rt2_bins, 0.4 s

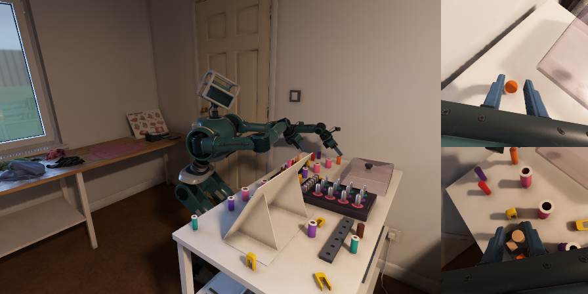R 506 186 146, 44 45 -77, 71 -70 -1, 33. L 733 367 79, 62 16 -77, 23 -97 -2, 33. Base. Camera 631 -1292 603, -39 87 -30, 92 40 -3

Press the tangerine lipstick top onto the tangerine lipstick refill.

0 128 128 128 128 128 128 179 128 129 110 128 128 128 179 128 128 128
